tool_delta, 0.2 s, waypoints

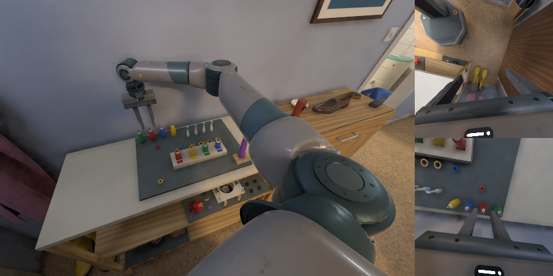R -284 484 588, 0 100 0, -94 0 -35, 39. L -633 340 -117, 0 100 0, -72 0 -70, 128. Base. Head -44 44. Camera 596, 0 70 72, 100 0 0

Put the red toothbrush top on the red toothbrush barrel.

R500499540 L500500500500500500500 B500500500
